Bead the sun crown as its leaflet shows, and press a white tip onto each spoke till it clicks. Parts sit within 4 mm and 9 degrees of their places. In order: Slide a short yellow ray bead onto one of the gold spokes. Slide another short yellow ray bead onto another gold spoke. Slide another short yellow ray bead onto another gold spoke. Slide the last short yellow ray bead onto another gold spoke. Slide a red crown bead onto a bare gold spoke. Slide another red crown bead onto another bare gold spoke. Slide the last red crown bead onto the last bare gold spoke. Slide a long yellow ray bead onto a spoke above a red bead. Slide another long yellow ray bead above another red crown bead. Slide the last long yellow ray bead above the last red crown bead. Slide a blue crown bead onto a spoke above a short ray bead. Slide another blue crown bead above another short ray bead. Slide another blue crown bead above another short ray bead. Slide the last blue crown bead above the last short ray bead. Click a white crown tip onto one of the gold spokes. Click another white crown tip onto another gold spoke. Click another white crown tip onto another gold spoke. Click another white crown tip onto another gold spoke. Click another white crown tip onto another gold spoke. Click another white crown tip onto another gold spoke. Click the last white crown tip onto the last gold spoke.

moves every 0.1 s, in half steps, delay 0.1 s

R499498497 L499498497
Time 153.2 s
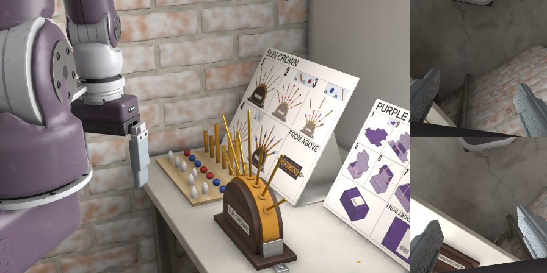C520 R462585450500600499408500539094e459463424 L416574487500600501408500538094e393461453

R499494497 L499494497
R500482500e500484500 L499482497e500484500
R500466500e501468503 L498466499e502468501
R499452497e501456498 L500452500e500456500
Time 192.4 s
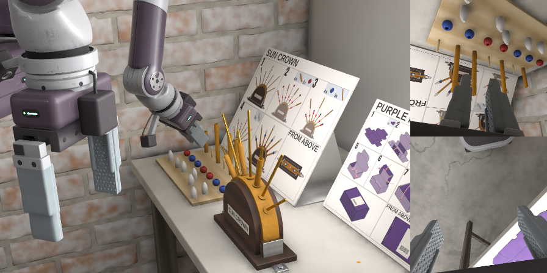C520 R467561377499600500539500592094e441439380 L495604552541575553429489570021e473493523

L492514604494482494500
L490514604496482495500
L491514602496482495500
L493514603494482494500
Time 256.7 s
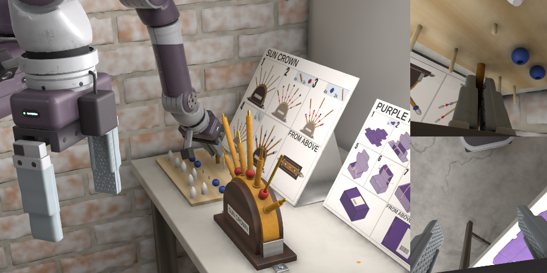C520 R467561377499600500539500592094e441439380 L506625584535576554415500553010e472517531

hold
L498486499
L499472497
L498456499
L496446498
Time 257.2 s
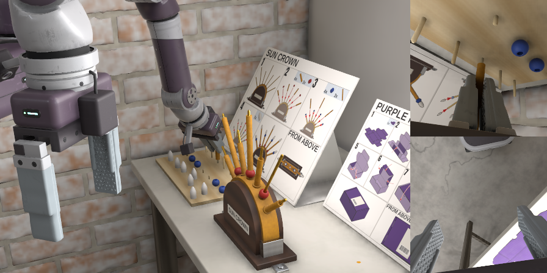C520 R467561377499600500539500592094e441439380 L506620584535576555415500553010e472512532

L496438495
L493434487
L485436460502504501500
L480440435505506503500
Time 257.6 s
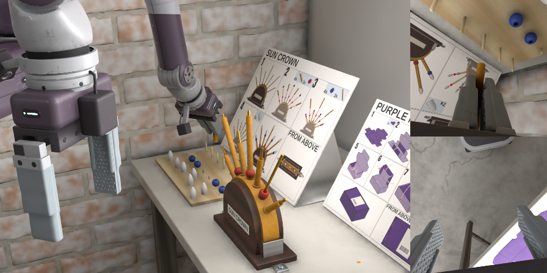C520 R467561377499600500539500592094e441439380 L504607580535576555416500554010e472498530

L483452416506508506500
L488464403507512508500
L492470400509514509500
L493472399511514508500
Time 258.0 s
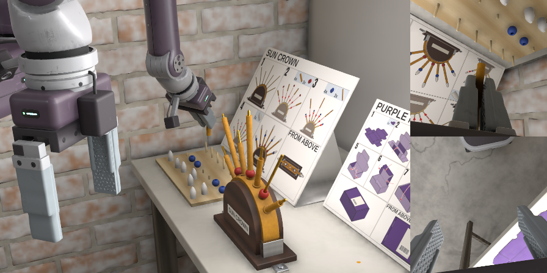C520 R467561377499600500539500592094e441439380 L501598560536575556421492561010e475487521

L493474399511514508500
L493474399511514508500
L492474400511514508500
L494474400511514508500
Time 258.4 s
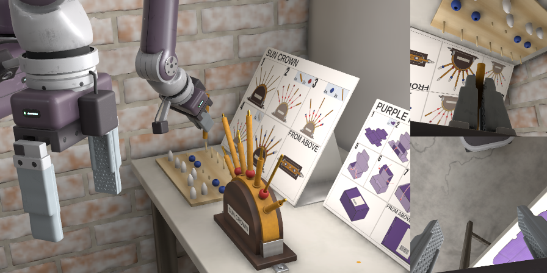C520 R467561377499600500539500592094e441439380 L499593538537572558428482567010e482483507

L499474400511514508500
L503472400511514508500
L509472401511516508500
L518472401511516508500
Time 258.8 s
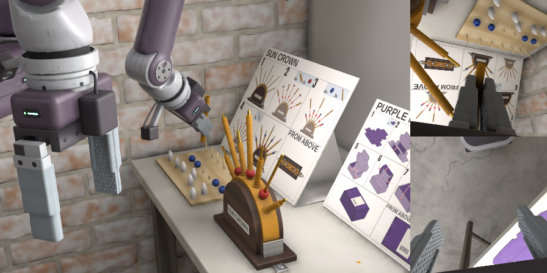C520 R467561377499600500539500592094e441439380 L500587517539570560437472572010e490480484

L528472404511514508500
L536472406511514510500
L543472410511514510500
L549472413510514507500
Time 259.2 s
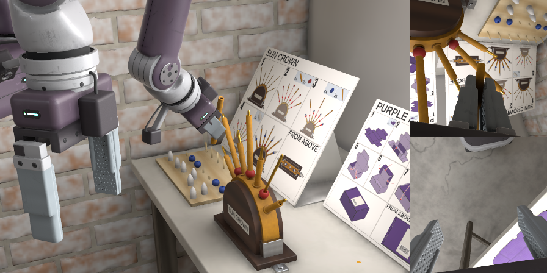C520 R467561377499600500539500592094e441439380 L507582496540568562447462576010e491475458

L551472412510514507500
L553472413509514509500
L553474413509514509500
L553474413510514507500
